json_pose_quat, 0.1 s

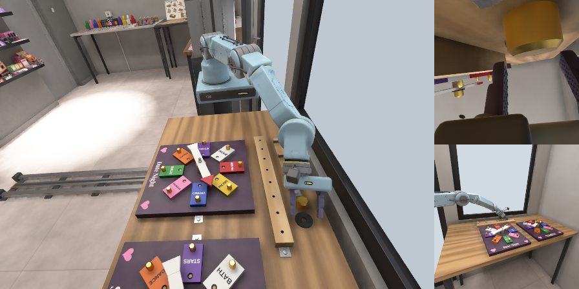R 881 186 12, 72 -14 -68, 20 98 0, 51. Base. Camera 1169 35 471, -78 -6 -62, 1 99 -10
{"arm": {"position": [0.881, 0.186, 0.012], "rotation": [0.396, 0.092, 0.913, -0.038], "gripper": 0.051}, "base": [0.000, 0.000, 0.000]}

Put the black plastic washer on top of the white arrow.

{"arm": {"position": [0.881, 0.187, 0.010], "rotation": [0.398, 0.091, 0.912, -0.038]}}
